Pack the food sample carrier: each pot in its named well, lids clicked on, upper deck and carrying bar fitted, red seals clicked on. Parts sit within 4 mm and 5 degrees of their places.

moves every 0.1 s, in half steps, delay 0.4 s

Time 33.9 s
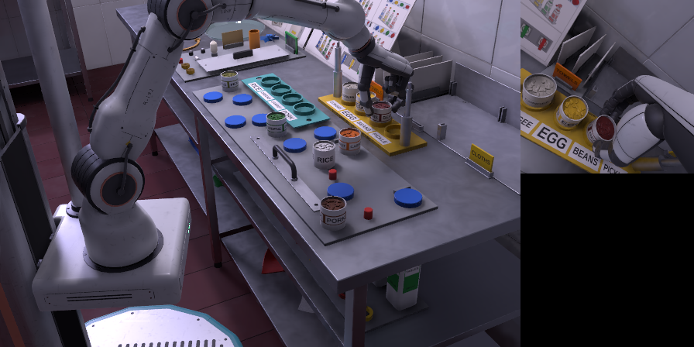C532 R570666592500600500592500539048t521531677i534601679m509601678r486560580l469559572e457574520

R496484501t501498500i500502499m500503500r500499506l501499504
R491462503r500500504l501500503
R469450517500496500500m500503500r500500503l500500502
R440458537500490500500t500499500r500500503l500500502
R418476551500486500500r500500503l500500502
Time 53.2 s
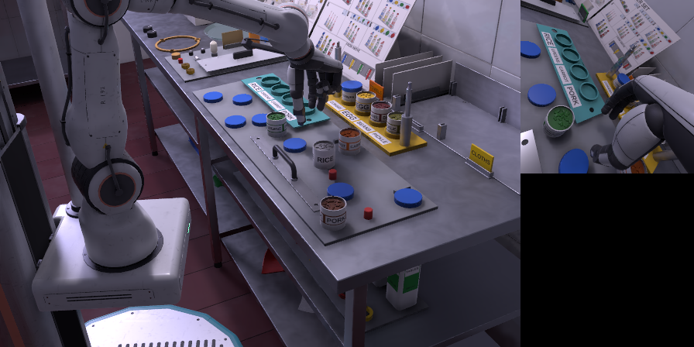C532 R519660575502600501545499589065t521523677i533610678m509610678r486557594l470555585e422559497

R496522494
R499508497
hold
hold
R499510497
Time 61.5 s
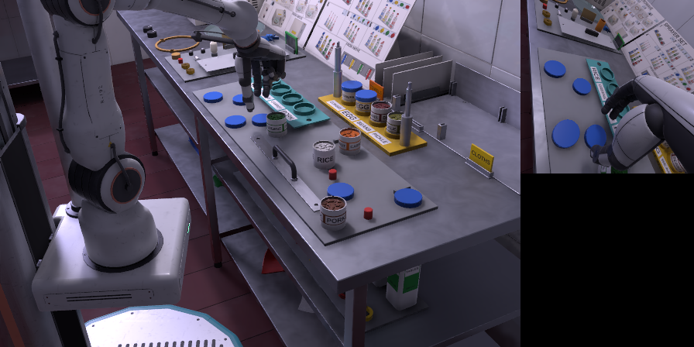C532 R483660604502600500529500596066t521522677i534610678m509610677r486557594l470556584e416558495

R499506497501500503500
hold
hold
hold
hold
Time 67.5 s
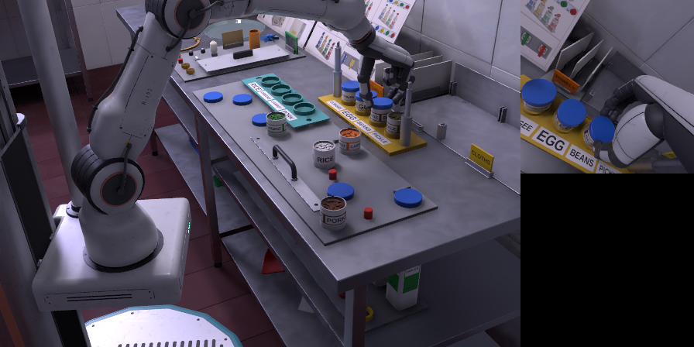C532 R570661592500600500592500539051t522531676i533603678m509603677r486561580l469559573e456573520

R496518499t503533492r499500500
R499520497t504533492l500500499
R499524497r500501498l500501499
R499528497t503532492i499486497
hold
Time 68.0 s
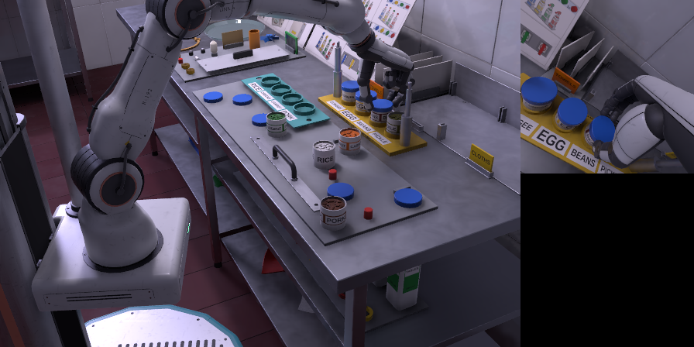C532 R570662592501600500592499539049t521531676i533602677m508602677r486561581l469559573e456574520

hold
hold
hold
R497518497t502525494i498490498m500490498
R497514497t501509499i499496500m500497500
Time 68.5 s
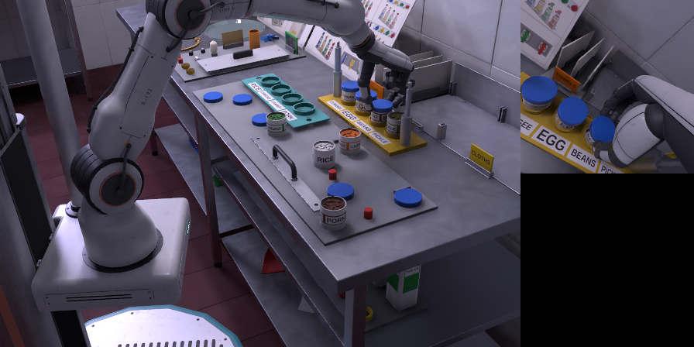C532 R570663592501600501592499540049t521530676i534601677m508601676r486561580l469560572e457574520

R496510499t500499500i500501500m500501500
R496506499t500499500i500501500m500501500
R497500497t500498500i500502500m500501500
R497488497t501500500i500500499m500499500
R496466494t500497500i500503500m500503500
R495446490500498500500t500494500i500505500m500507500r500500504l500500503
R486430470500494500500t500495500i500505501m501507501r500496508l501497507
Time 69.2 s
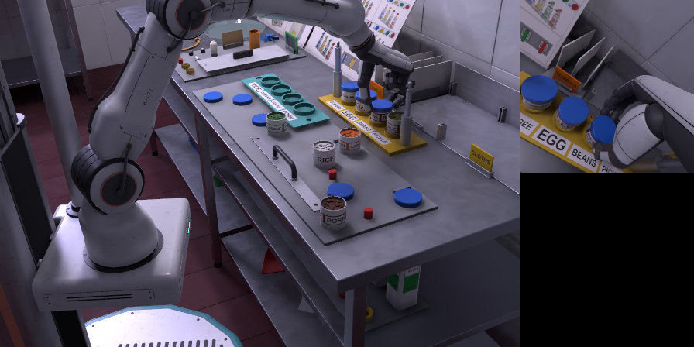C532 R570664593500600500592500539053t520528676i534603678m508603676r486561580l469560572e457574520

R477426448500488500500i500504500m501503501r500498505l502495506
R466446424500484500500r500497506l501498506
R458476409499480502500i499501500r500498505l500501504
R456504402499478502500l500501504
R457518400499478502500r500500503
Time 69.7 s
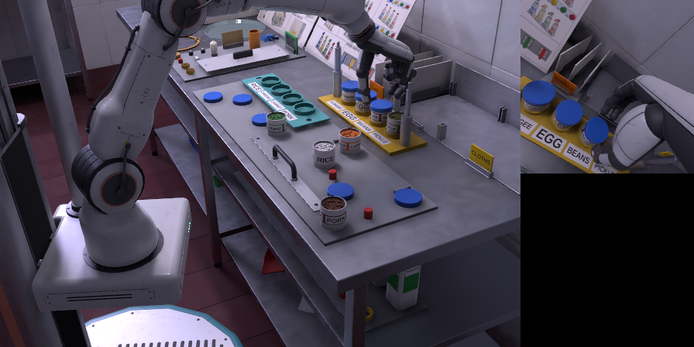C532 R569654590500600500591500541064t521523676i534608678m508610677r486560584l469558576e453571517

R455526399499478502500r500500503
R456524402499478502500r500501502l501499501
R456526402499478502500
R457526400499478504500
R456526402499478504500
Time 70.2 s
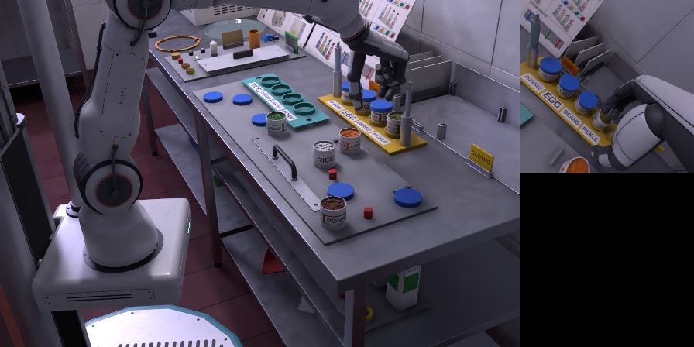C532 R558649567501600500582499557066t521522676i533610678m509610678r486556592l469556583e440563504

R456526402499478502500
R456528402499478502500
R456530402499478504500
R460532407499478504500
R464534417497480503500
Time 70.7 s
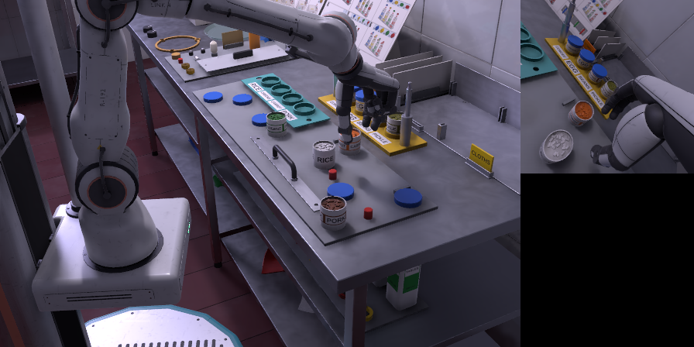C532 R545657538501600501567499574066t521522676i533610678m509610678r486557594l470556584e428559495

R471534438497486503500
R483528463497492503500
R492518480
hold
R498500499499500502500
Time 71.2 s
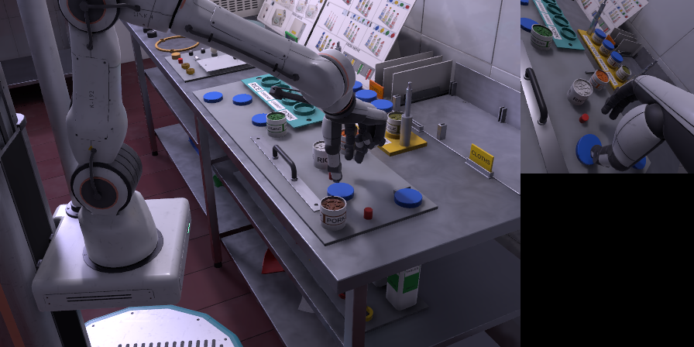C532 R535665514502600501551498586066t521522676i533610678m509610678r486557594l470556584e427559492

hold
R498502499
R499512497
R496522499t501503500i500498500m500498500
R496526499i500499500m500499500
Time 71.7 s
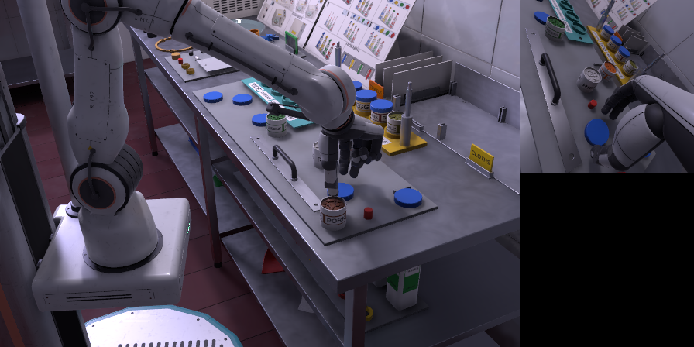C532 R533668511500600500549499587066t521522676i533610678m509610678r486557594l470556584e428559491

R498522499t501506500i500498500m500498500r500500496l500500497
R498514499t500501500i501500500m500500501r499500500l500500501
Rt500504500i500498500m500498500r500500499l500500499
R498506499500500500500t500505500i500497500m500497500r500501497l501501497
Rm500497499r500500496
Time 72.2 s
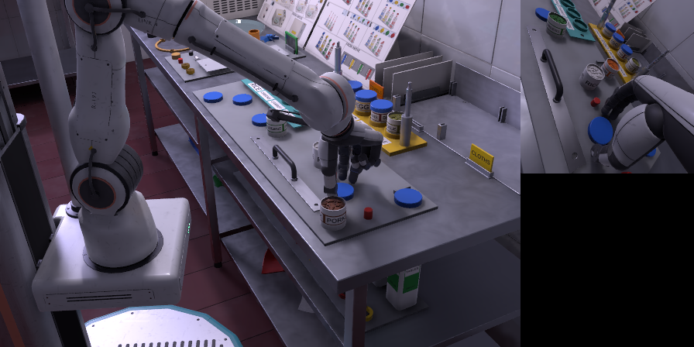C532 R533673511500600500549500587062t521525676i533609678m509608677r486557594l470556584e431560491

R498500499t500506499i500497500m500497499r500500496l501501496
R497488501t500506499r500500496l500501497
R500468506t500505500i500497500m500498500r500501496l500501497
R505444512m500497500r500501496l500501497
R514430528500502500500i500497500r500501497l500501497
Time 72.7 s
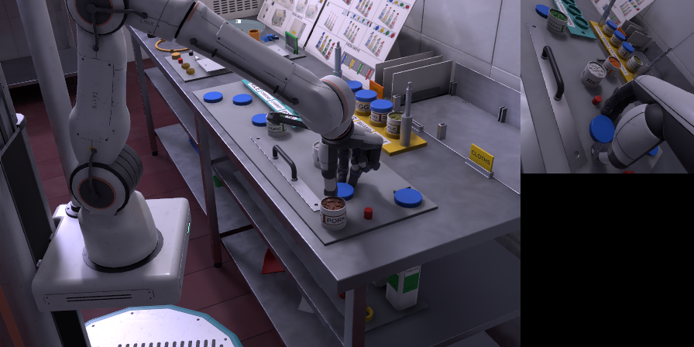C532 R533673511500600499549501587057t522527677i533606678m509605677r486557589l470557580e431560491

R524424550t500505499i500496500m500496500r500501497
R532432569500504500500r499502498
R539446582t500506499
R543462589502504501500
R545472594503506499500m500497499
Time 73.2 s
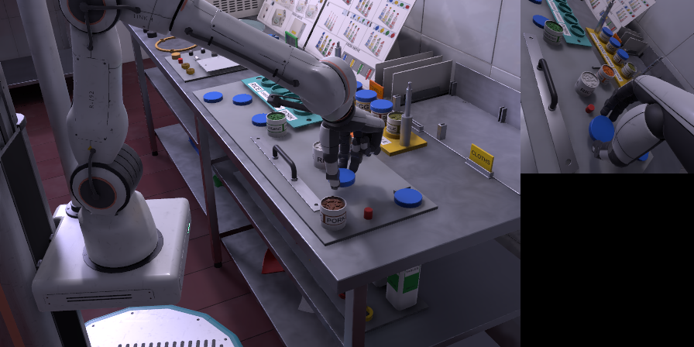C532 R535661515500600500550500587052t522530677i534604678m509604677r486558583l469558575e427559492

R545478594503506499500
R545478596503504499500
R545480594503504497500
R548480591501506496500
R555478589503506497500
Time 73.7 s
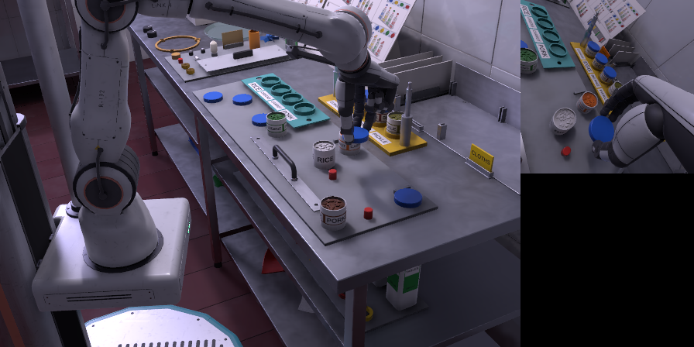C532 R547649539499600499554501584051t522531676i534603678m509603678r485560582l469559574e435561496

R564478583503506497500
R571490567503506497500
R578512550
R566540530503504497500
R540566513
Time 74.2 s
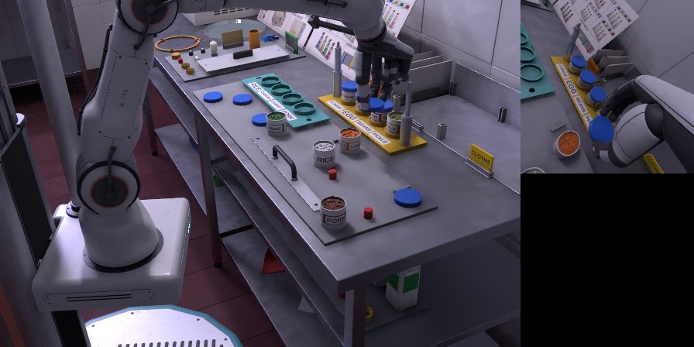C532 R559644562498600499557502582051t522531676i534603678m509603678r485560582l469559574e447565503

R516568503
R504556499501500496500
R501530496
R499512496
hold
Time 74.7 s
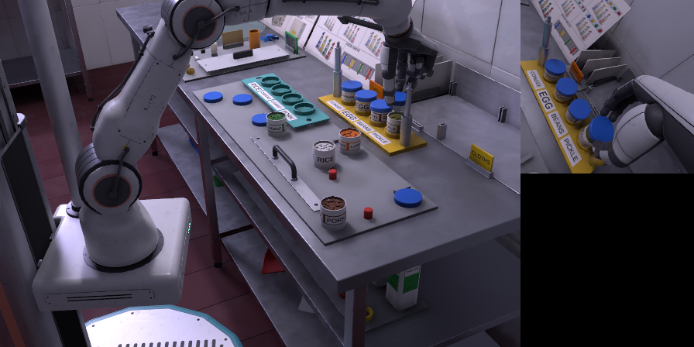C532 R576651575498600500560501580051t522531676i534603678m509603678r485560582l469559574e464576511

Rt501507499i499497499
hold
R499502497t502508499i499496499m500496499r500501499l501500499
R501510498t502510498i499495499m500495499
R501518498t501512498r500501498l500501498
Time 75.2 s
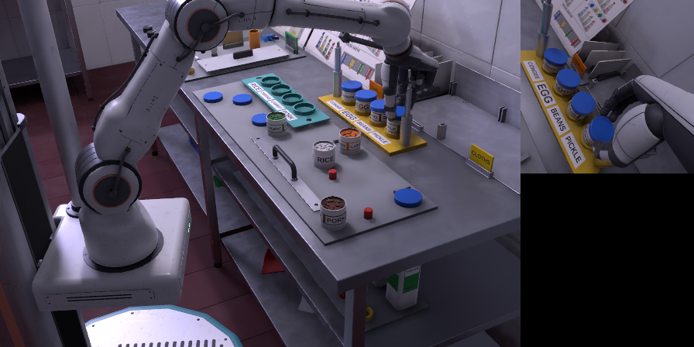C532 R577659575500600500560500580051t522531676i534603678m509603678r485560582l469559574e465576511

R499520497m500495499
R499520497t499505500i500497500m500497500r500500501l501500501
R498522499t499503500i500497500m500498500r500498504l501498504
R498524499i500497500r500498506l501498505
R499528497r500498505l501498505
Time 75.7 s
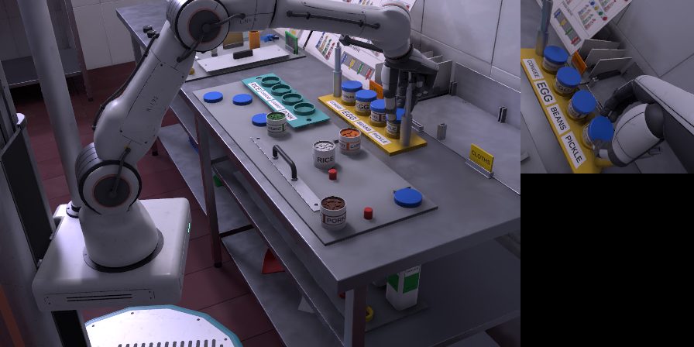C532 R577661575500600500560500580046t523533676i533602678m509601677r486561581l469559573e465577511

R499532497r500499504
R499536497
R499536497
R498530499
Rt500509499
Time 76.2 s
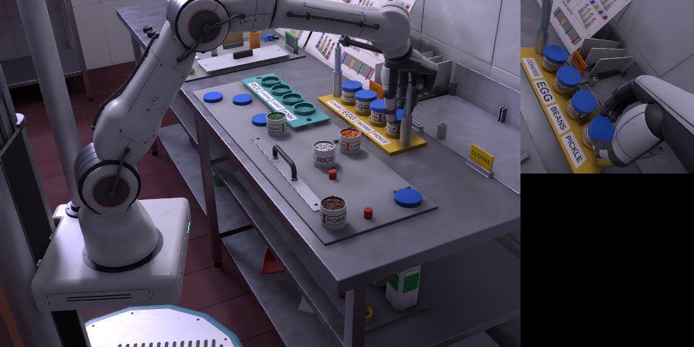C532 R577661575500600500560500580047t523533676i534602678m509602678r486558587l470557579e466577511

Rt500509498i500496499m500496499
Rt500510498i500495499
Rt501510498m500495499r500500499
Rt501511498i499494499l500500499
Rm500494498
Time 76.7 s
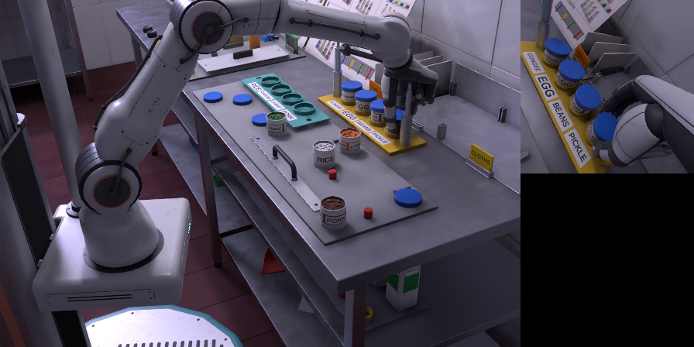C532 R577667575500600500560500580047t522532676i533602678m509601678r486558588l470556580e467578512

R498494499t501512498i499493499r500501499
Rt501513498m500493498r500501499l501501499
R499496497t501515497i499492498r500501498
hold
Rt502517497i499491499m499492498l500500499
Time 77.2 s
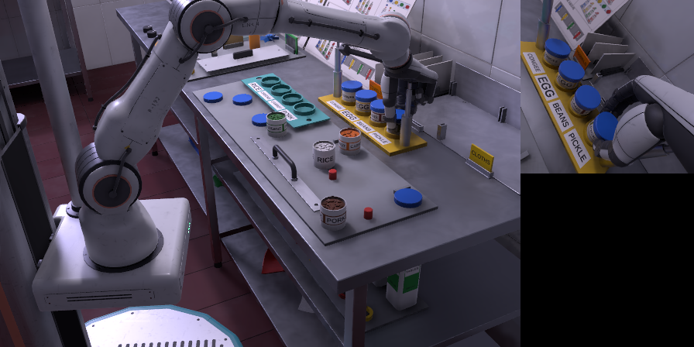C532 R577666575500600500560500580045t522534676i534601678m509600678r486558587l469556579e466578512

R498502499
R498504499t501513498i499493499m500494498r500500499
Rt500504499i500497499m500498499
R499500497t500499500i500501499m501501500r500500501l500500501
Rt500499500i500502500m500502500r500500501
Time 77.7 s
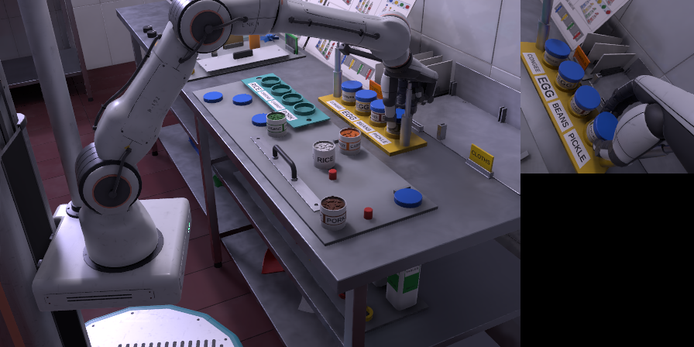C532 R577666575500600500560500580045t522534676i534601678m509600678r486559585l470557578e466577512

Rt500499500i500502500m500502500
Rt500498500i500503500m500503500l501500500
Rt500498500m500503500
Rt500498500i500501500
hold
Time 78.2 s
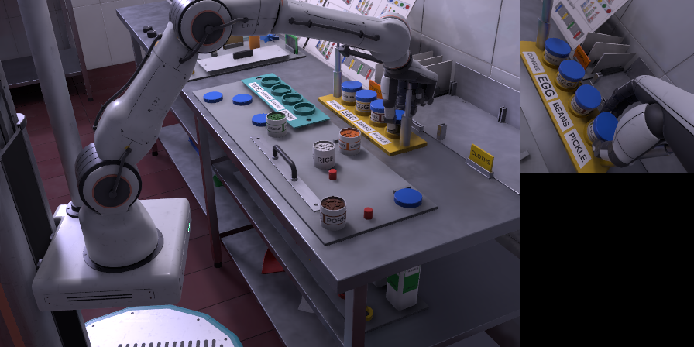C532 R577667575500600500560500580049t522531676i534602678m509602678r486559586l469557578e467578512

Rm500501500r500500503l500500502
Rt500497500i500502500m500503500r500498504
R498496499t500495500i500504500m500504500r500498505l500500502
R498494499i500504500r500499504l500500502
R497488497m500502500l500500502
R497482497t500498500i500502500m500502500r499500502l500500502
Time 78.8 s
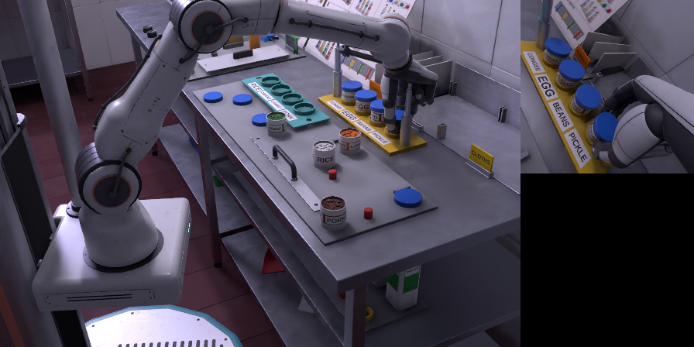C532 R577667575500600500560500580055t522528676i534605678m509606678r486558588l469557579e467578512

R493466502500502500500t500492500i500507500m500507500
R486452510t500487500i500513500m500512500r500500501l501499502
R464442526500506500500t500484500i500516500m500516500
R442446544500512500500t500483500i500517500m500517500
R425462558500516500500t500485500i500514500m500515500l500499501
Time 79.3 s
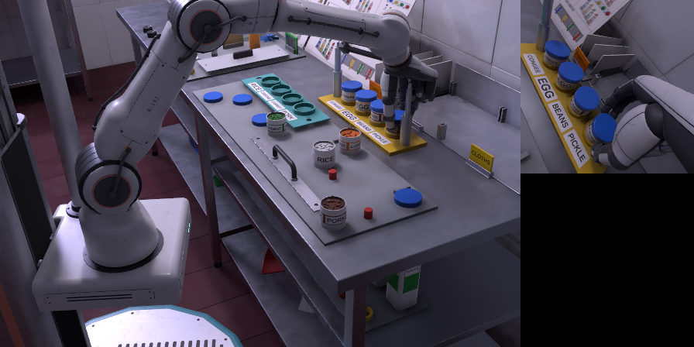C532 R577663575500600500561500579068t521522676i534611678m509611678r486557593l469557582e465577511

R418482564500516500500
R417500568499516502500
R417504568497516501500l501500500
R415506567498516499500
R413506567500516500500
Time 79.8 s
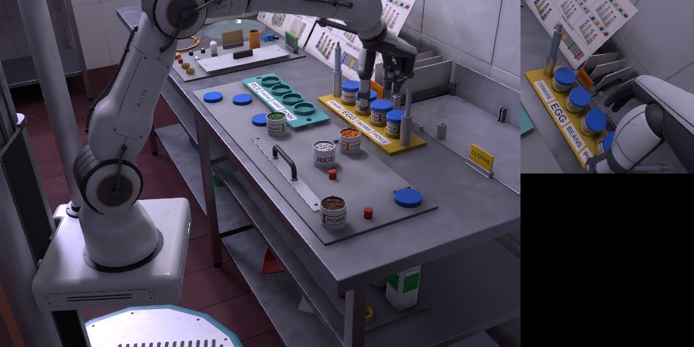C532 R562652588500600501569499572116t521497676i534635678m509635678r486557594l469555584e452569513

R413508567502518501500
R417508568500518500500
R415508569499516502500
R415506569499516502500
R418510566500516500500
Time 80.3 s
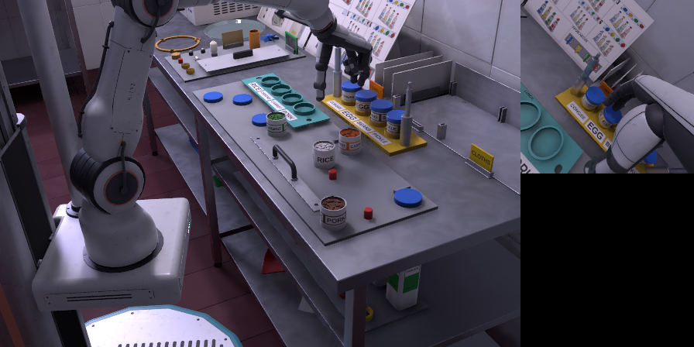C532 R540655607500600500580500560118t521497676i534636678m509636678r486557594l470555584e440565516

R418514566500516500500
R422524561499516502500
R432530556499514502500
R454534538502510501500
R475532519
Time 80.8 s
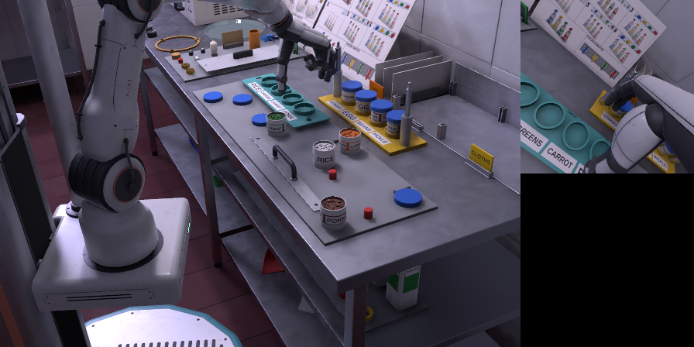C532 R517658625500600500588500547118t521497676i534636678m509636678r486557594l470555584e434566522

R490520505
hold
hold
R499498497500500500500
R499498497
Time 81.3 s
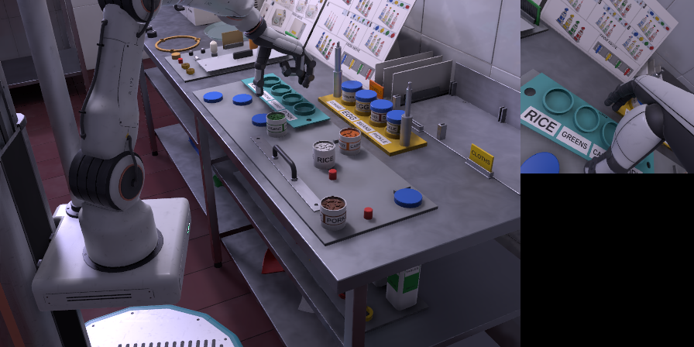C532 R507666635500600500592500540118t521496676i534636678m509636678r486557594l470555584e433568529

hold
hold
hold
R501500498
R501500496
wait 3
R500514500
